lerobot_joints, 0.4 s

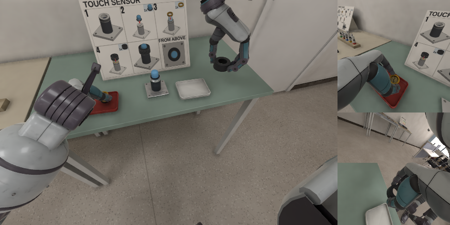R joints 163 61 -128 114 113 -115 -164, 558 -407 146, 0 0 -100, -85 -52 0, 44, tips 23 24 153, 30 88 154, 6 89 153. L joints 76 31 -50 130 11 -97 107, 706 16 43, 37 -48 -80, -80 -59 -2, 19, tips 22 -30 153, 23 -84 155, 8 -55 80. Torso joints 280. Base. Camera 244 -34 441, 54 -28 -79, -46 -89 0
{"right_j1.pos": 162.8, "right_j2.pos": 61.2, "right_j3.pos": -127.5, "right_j4.pos": 114.1, "right_j5.pos": 112.9, "right_j6.pos": -114.9, "right_j7.pos": -164.4, "right_grip.pos": 37, "right_thumb_x.pos": 23.4, "right_thumb_y.pos": 24.4, "right_thumb_z.pos": 153.4, "right_index_x.pos": 29.9, "right_index_y.pos": 87.7, "right_index_z.pos": 154.1, "right_middle_x.pos": 5.8, "right_middle_y.pos": 89.3, "right_middle_z.pos": 153.4, "left_j1.pos": 76.0, "left_j2.pos": 31.0, "left_j3.pos": -49.8, "left_j4.pos": 129.6, "left_j5.pos": 10.6, "left_j6.pos": -96.8, "left_j7.pos": 106.8, "left_grip.pos": 16, "left_thumb_x.pos": 21.9, "left_thumb_y.pos": -29.6, "left_thumb_z.pos": 152.9, "left_index_x.pos": 22.7, "left_index_y.pos": -84.0, "left_index_z.pos": 154.6, "left_middle_x.pos": 8.5, "left_middle_y.pos": -54.9, "left_middle_z.pos": 79.7, "t1.pos": 280.3, "forward.pos": 0.0, "left.pos": 0.0, "turn_left.pos": 0.0}

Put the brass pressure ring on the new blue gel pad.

{"right_j1.pos": 162.8, "right_j2.pos": 61.3, "right_j3.pos": -127.5, "right_j4.pos": 114.1, "right_j5.pos": 112.9, "right_j6.pos": -115.0, "right_j7.pos": -164.4, "right_grip.pos": 25, "right_thumb_x.pos": 24.5, "right_thumb_y.pos": 43.1, "right_thumb_z.pos": 149.5, "right_index_x.pos": 29.2, "right_index_y.pos": 77.3, "right_index_z.pos": 151.6, "right_middle_x.pos": 6.0, "right_middle_y.pos": 81.5, "right_middle_z.pos": 151.0, "left_j1.pos": 81.9, "left_j2.pos": 26.8, "left_j3.pos": -49.3, "left_j4.pos": 129.9, "left_j5.pos": 15.0, "left_j6.pos": -102.5, "left_j7.pos": 105.1, "left_grip.pos": 4, "left_thumb_x.pos": 22.6, "left_thumb_y.pos": -37.8, "left_thumb_z.pos": 151.2, "left_index_x.pos": 23.9, "left_index_y.pos": -75.2, "left_index_z.pos": 152.7, "left_middle_x.pos": 8.5, "left_middle_y.pos": -55.0, "left_middle_z.pos": 79.5, "t1.pos": 280.1, "forward.pos": 0.1, "left.pos": 0.0, "turn_left.pos": 0.0}
